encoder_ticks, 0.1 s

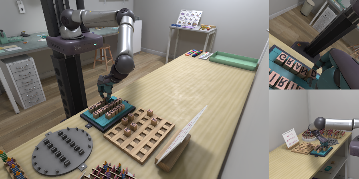R joints -22 86 -66 73 51 95 136, 490 -124 57, -2 0 -100, -100 -3 2, 5, tips 15 34 124, 15 63 125, 7 45 62, -10 42 56, -22 41 51. Torso joints 751. Camera 1024 -537 503, -55 66 -51, 76 65 2
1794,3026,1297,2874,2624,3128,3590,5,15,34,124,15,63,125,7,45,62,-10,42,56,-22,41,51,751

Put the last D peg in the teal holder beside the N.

1798,3039,1304,2866,2633,3120,3596,0,20,70,104,23,25,104,7,45,63,-11,43,56,-21,41,52,750
